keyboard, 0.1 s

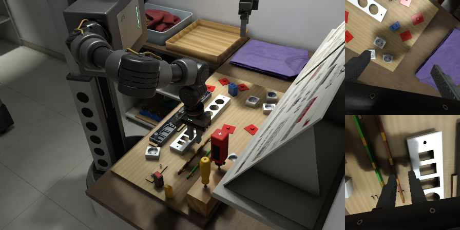R 29 824 855, 1 100 0, -81 1 58, 22. L 253 571 1220, 0 100 0, 27 0 96, 110. Base. Camera 1659, -4 64 77, 100 7 0

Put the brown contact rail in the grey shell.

R> d1 f6 s7
